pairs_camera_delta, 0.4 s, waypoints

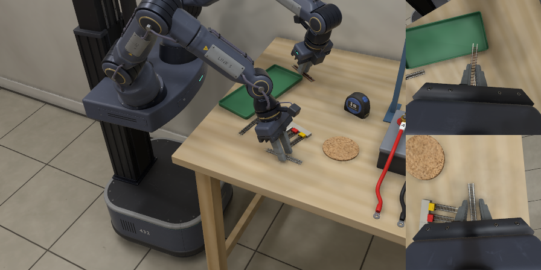R 228 50 1332, 38 83 42, -58 56 -59, 26. L 316 -207 1500, -8 49 87, 90 -34 28, 10. Camera 1714, -8 -76 -65

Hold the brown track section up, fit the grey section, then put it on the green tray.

R: position x=+1 y=+1 z=+1 grip=-13 | L: grip=-9
